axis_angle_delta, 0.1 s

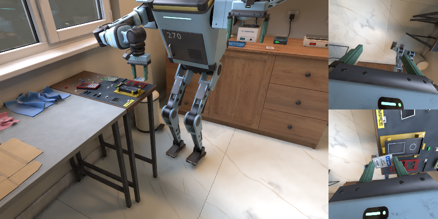R 432 -59 857, -1 0 -100, 24 -97 0, 52. L 367 415 1093, 0 0 -100, 0 -100 0, 110. Base. Camera 1211 634 1288, -70 -49 -52, -56 83 -3

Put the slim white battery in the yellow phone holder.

right position: -0.1 0.0 0.0; rotation: -0.85 -0.50 0.18 0.1; gripper: 5.0
left position: -0.1 0.0 0.0; rotation: -0.34 -0.94 0.01 0.2
base: 1.9 -0.4 -4.1
